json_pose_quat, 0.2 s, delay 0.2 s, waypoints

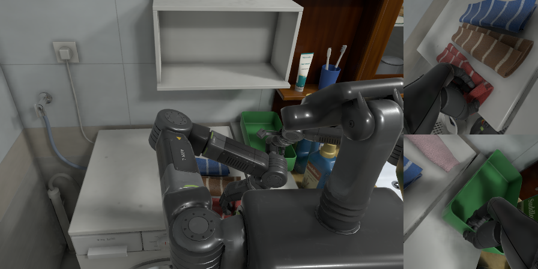R 556 -85 52, -13 -1 -99, 99 9 -13, 0, tips 15 38 124, 21 52 126, 4 51 125, -12 49 122, -28 49 109. L 353 71 30, -4 -7 -100, -41 -91 8, 26, tips 15 -30 123, 21 -72 125, 4 -70 125, -13 -67 122, -28 -69 109. Base. Camera -301 249 786, 81 -7 -58, -6 -100 3
{"right": {"position": [0.556, -0.085, 0.052], "rotation": [0.044, -0.672, -0.738, 0.046], "gripper": 0.000, "thumb": [0.015, 0.038, 0.124], "index": [0.021, 0.052, 0.126], "middle": [0.004, 0.051, 0.125], "ring": [-0.012, 0.049, 0.122], "little": [-0.028, 0.049, 0.109]}, "left": {"position": [0.353, 0.071, 0.030], "rotation": [0.039, 0.976, -0.212, -0.011], "gripper": 0.026, "thumb": [0.015, -0.030, 0.123], "index": [0.021, -0.072, 0.125], "middle": [0.004, -0.070, 0.125], "ring": [-0.013, -0.067, 0.122], "little": [-0.028, -0.069, 0.109]}, "base": [0.000, 0.000, 0.000]}

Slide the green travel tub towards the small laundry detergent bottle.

{"right": {"rotation": [0.043, -0.672, -0.738, 0.047], "thumb": [0.015, 0.054, 0.118], "index": [0.020, 0.044, 0.122], "middle": [0.004, 0.049, 0.124], "ring": [-0.012, 0.046, 0.120], "little": [-0.027, 0.049, 0.109]}, "left": {"position": [0.351, 0.064, 0.039], "rotation": [0.041, 0.976, -0.212, -0.011], "gripper": 0.053, "thumb": [0.015, -0.011, 0.125], "index": [0.021, -0.083, 0.126], "middle": [0.004, -0.083, 0.126], "ring": [-0.013, -0.083, 0.122], "little": [-0.027, -0.084, 0.110]}}
